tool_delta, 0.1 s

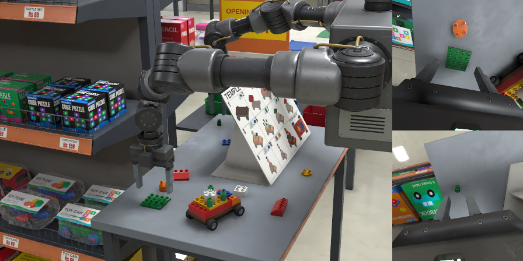R 51 729 1966, 0 100 -1, 91 0 -41, 35. L -143 735 1409, 0 100 -1, 91 0 -42, 84. Base. Camera 788, -1 38 93, 100 4 0

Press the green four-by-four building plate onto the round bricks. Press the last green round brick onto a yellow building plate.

R505499505500501501500 L499500500 B500500500
